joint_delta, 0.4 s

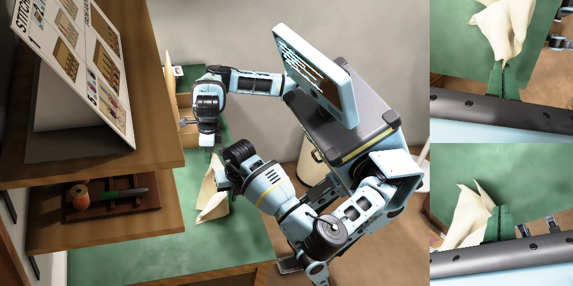R joints 126 24 -72 93 96 -102 93, 525 -73 162, 0 13 -99, -38 -92 -13, 2. L joints 132 32 -78 97 103 -100 -28, 511 117 175, -1 -11 -99, -99 11 0, 2. Torso joints 309. Base. Camera 904 947 1255, -27 -68 -68, -94 32 5

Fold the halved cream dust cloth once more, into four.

R560571530610606498653498 L540520549546577475557498 T502
